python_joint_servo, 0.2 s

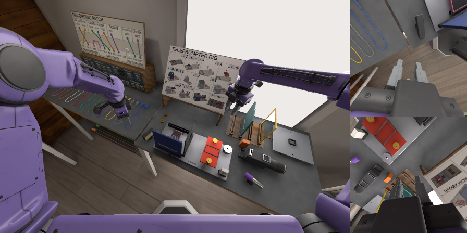R joints 130 43 42 93 -37 -85 -65, 540 -272 1061, 0 1 -100, 84 54 0, 30. L joints 141 -2 -1 99 15 -49 -54, 520 248 1002, -1 1 -100, -90 -43 0, 29. Torso joints 819. Base. Head 0 52. Camera 126 0 1529, 62 0 -78, 0 -100 0
right.servo_j([2.264, 0.754, 0.727, 1.630, -0.640, -1.483, -1.132])
right.gripper.move(0.030)
left.servo_j([2.458, -0.028, -0.023, 1.728, 0.269, -0.856, -0.940])
left.gripper.move(0.029)
torso.move(0.819)
base.move(0.000, 0.000, 0.000)
head.move(0.000, 0.899)

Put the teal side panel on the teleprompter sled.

right.servo_j([2.192, 0.833, 0.762, 1.470, -0.655, -1.575, -1.485])
left.servo_j([2.456, -0.028, -0.023, 1.727, 0.269, -0.856, -0.940])
